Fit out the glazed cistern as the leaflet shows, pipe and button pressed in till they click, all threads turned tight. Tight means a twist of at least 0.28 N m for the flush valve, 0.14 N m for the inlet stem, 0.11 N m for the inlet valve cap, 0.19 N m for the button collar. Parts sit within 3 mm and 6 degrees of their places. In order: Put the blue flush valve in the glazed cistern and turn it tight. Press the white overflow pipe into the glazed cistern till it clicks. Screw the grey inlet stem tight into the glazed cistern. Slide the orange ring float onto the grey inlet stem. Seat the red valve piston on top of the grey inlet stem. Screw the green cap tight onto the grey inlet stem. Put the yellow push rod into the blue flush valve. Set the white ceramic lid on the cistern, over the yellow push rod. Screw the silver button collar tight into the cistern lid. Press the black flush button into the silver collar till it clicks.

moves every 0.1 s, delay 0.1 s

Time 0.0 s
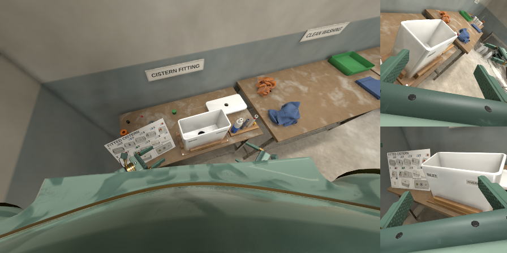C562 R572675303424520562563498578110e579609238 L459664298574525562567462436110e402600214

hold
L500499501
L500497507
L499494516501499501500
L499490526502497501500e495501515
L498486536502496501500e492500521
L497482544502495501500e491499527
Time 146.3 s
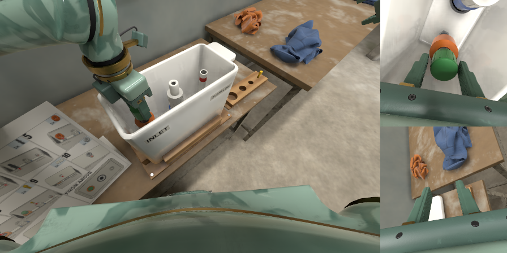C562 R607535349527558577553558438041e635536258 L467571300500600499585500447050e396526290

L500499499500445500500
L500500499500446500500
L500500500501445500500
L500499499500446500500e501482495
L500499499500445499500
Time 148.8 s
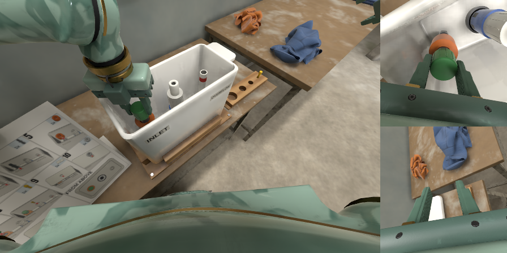C562 R607535349527558577553558438041e635536258 L467571299500600499600500493040e395521289

L500501500501536500500
L499501500501522500500
L499500500500509500500
hold
hold
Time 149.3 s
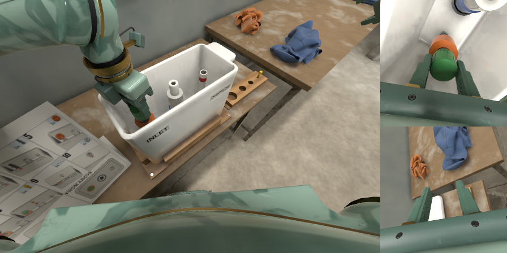C562 R607535349527558577553558438041e635536258 L467571300500600499583500444040e396527290

L500500499500507500493
L500500499500512500500
L499500500500511500500
L500500500501510500504
L500500501501518501500
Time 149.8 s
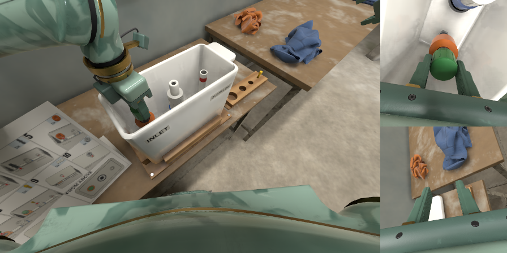C562 R607535349527558577553558438041e635536258 L467571299500600499577499436039e396528291

L500500500500526501500
L499500500500519500500
L499500500500508500500
hold
hold
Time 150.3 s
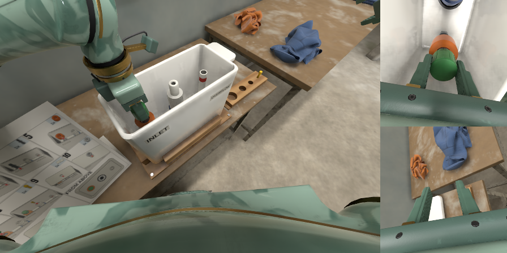C562 R607535349527558577553558438041e635536258 L467571300500600500557500418039e396530291

hold
L499500500500501500504
hold
hold
L499500500500501500518
L499499500
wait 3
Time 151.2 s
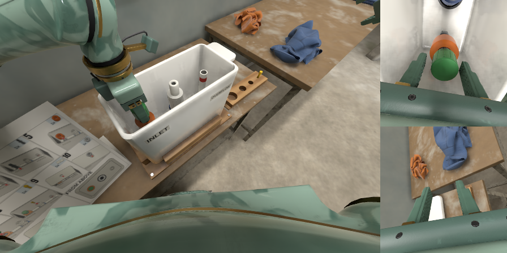C562 R607535349527558577553558438041e635536258 L467571300500600499555500417057e396531291

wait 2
R499504502499498498500 L500493499
R497510505498495496500 L500486499
R495518510497491493500 L500478499
R494525514497489491500 L499472501501499501500e501479499
R492533519496488490500 L493470507504496502500e498478496
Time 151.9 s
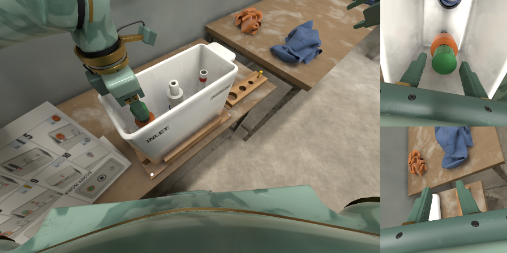C562 R606540351525558577561553441041e635537258 L467566300500600499555500417057e396526291

R491539523496488490500 L485473513508493502500
R490543525496487489500 L474476522511489503500
R489544525497487489500 L466478529513487503500
R489545525498488490500 L461481533514487503500
R489546525498488490500 L459484535514487502500
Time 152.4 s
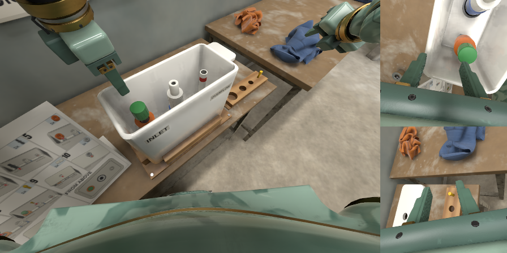C562 R601561363518560578582535454041e632545263 L456552309495599515567514427057e391516285

R490545525497487490500 L458487535514487501500
R490545525497487490500 L457488536515487501500
R489544525498487490500 L457489536515487500500
R490542524499487490500 L458490536515488500500
R491536520499488489500 L458491536516488500500
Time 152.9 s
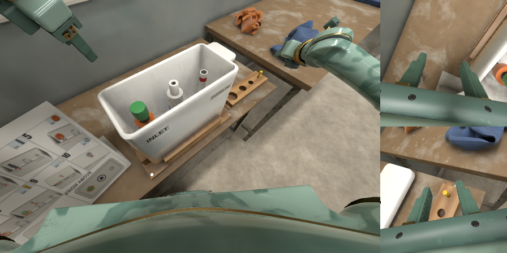C562 R595585377510561578595517474041e625557271 L434544328487592537582531452057e381520276

R493529516499488490500 L457491537517489499500
R495520512499490492500 L456490537517489498500
R497512507500493494500 L457490536516489497500
R498505503 L459490534517490497500
L461491533517490497500
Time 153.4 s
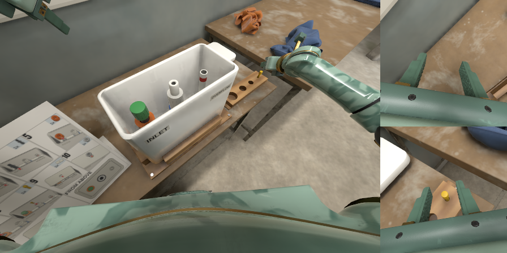C562 R592600385505562579600500493041e620562276 L411539348480579558590538480057e377530272

L466491529518490496500
L473492524517492495500
L480493518514494496500
L487496512511495497500
L494498506
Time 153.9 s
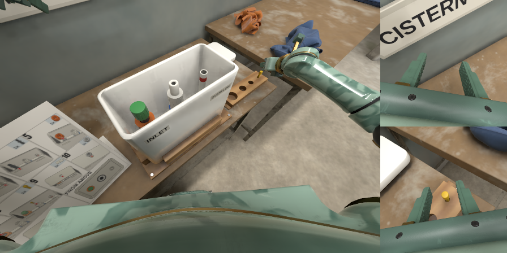C562 R592600385505561579600500494041e620562276 L395535363475562575594532505057e375537269

hold
L501499500501500500500
hold
L500499499
hold
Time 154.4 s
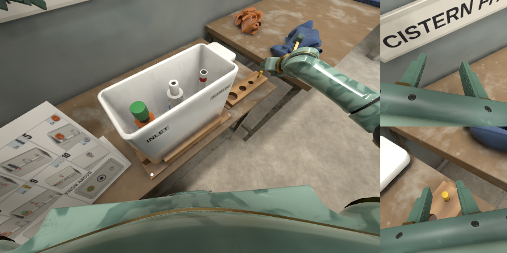C562 R592600385505561579600500494041e620562276 L393535364474558577595531509057e374539268

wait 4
R499502502
R498506506
R498512507
R498517507
R499521504499499500500
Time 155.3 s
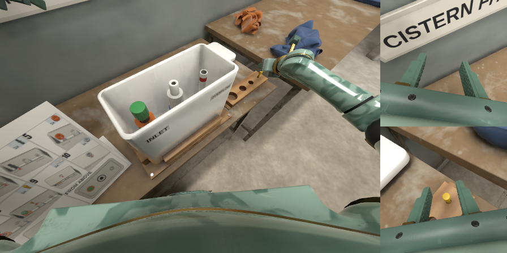C562 R591604388505561579600500494041e618564278 L393535364474558577595531509057e374539268

R499521501
R500517500500500500500
R500511499
R500505499
R500501499
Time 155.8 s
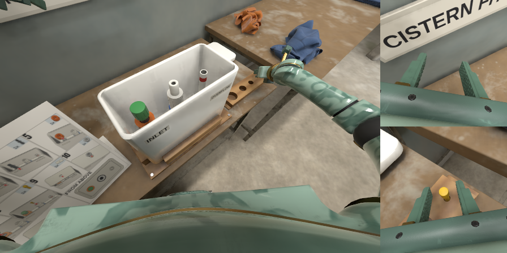C562 R591613389504562578600500494041e615567279 L393535364474558577595531509057e374539268

hold
R500499500500500500460
R500499500
hold
hold
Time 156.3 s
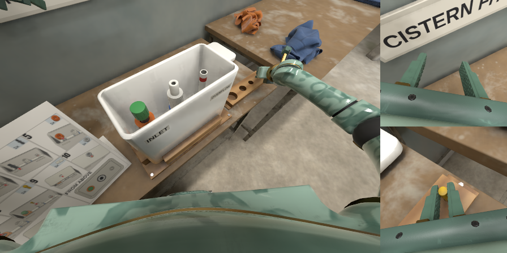C562 R591613389504562578600500494013e615568279 L393535364474558577595531509057e374539268

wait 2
R500493499
R500486499
R500476499
R500468499
R498459498499497499500
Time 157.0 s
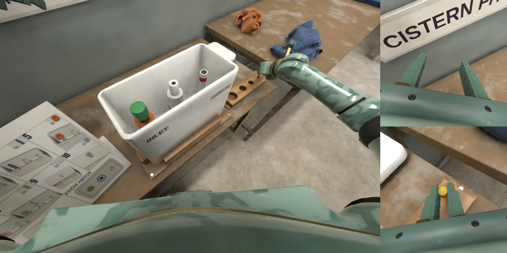C562 R591606388504562578600500494013e616565279 L393535364474558577595531509057e374539268

R495450497497493499500
R491447494496489499500
R486447491495486499500
R480449487495485499500
R476452483495484499500
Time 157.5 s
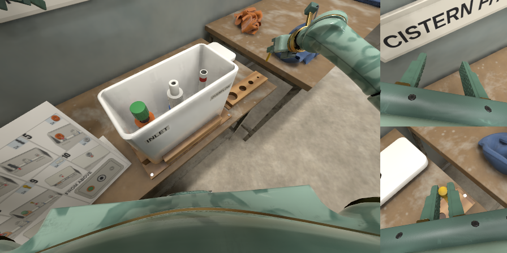C562 R586580386493567574599498512013e621554280 L393535364474558577595531509057e374539268

R470456480496484499500
R466460477496484499500
R462464475496484499500
R459469473497484500500 L500499499
R456474471498484500500
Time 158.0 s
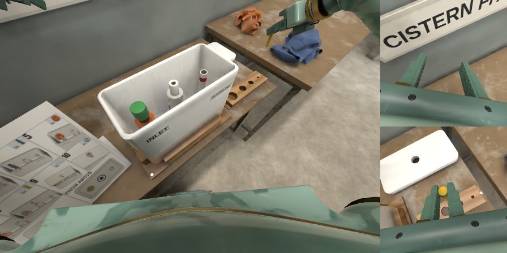C562 R569558374474572564592498540013e622544282 L393535364474558577595531509057e374539268

R454477469498483500500
R454481468498483500500
R453484468498484501500
R452488468498484501500
R451490467499484502500
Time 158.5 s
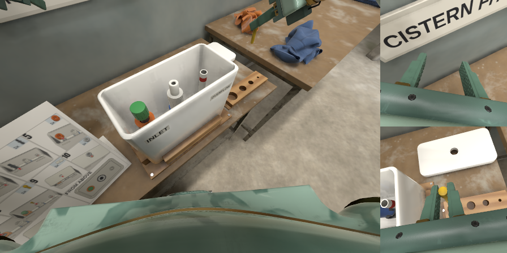C562 R545547358456573552576500565013e618540287 L393535364474558577595531509057e374539268

R452491467500484502500
R451491466500483502500
R452493466500484502500
R452494467500484503500
R452495467501484504500
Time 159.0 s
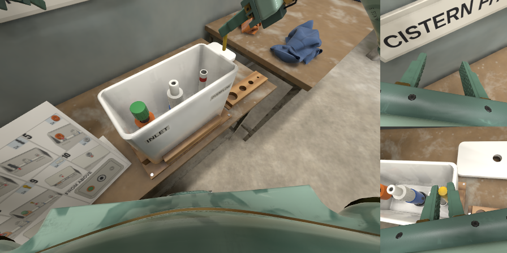C562 R519543340441572536554501584013e610539294 L393535364474558577595531509057e374539268

R453496466501484504500
R454499466502485504500
R456501468502485504500
R462506472502484505500
R471510478502485505500
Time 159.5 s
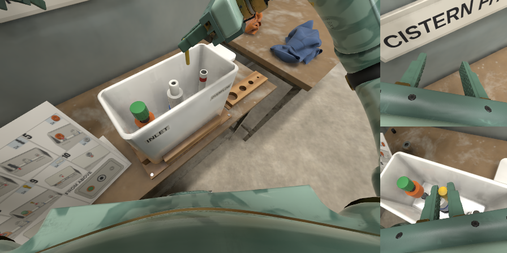C562 R494542323428567519527501596013e597542303 L393535364474558577595531509057e374539268

R482511486502488504500
R491510493502492503500
R497506497501496502500
hold
hold
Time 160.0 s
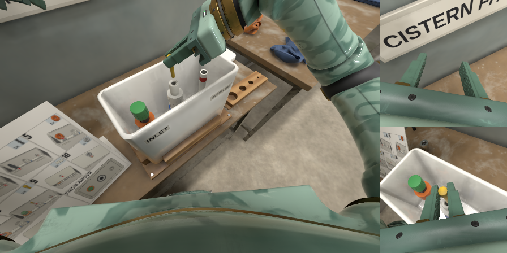C562 R487547318422562509511500599013e591550304 L393535364474558577595531509057e374539268

hold
R501501499
R500503498
R500504497
R500505497
R500506498
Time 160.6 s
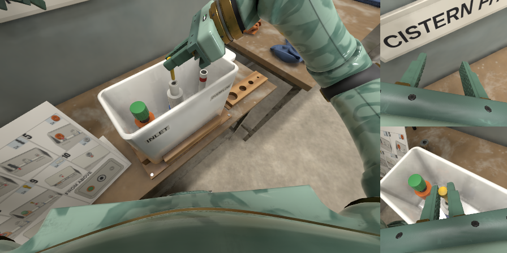C562 R487548317422562509511500599013e591551304 L393535364474558577595531509057e374539268

R500506499
R500505499
R500505499
R500505500
R500506500
